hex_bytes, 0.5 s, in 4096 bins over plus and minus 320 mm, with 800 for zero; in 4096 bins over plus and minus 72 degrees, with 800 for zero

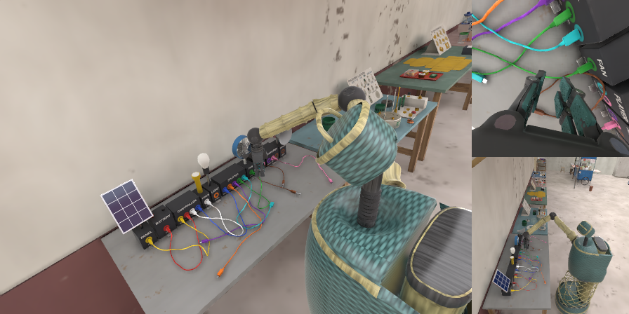R 11 885 1244, 1 100 1, 10 -1 99, 29. Base. Camera 976, -7 52 85, 99 14 0

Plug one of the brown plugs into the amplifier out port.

6CB8268197FA808390BE1800800800
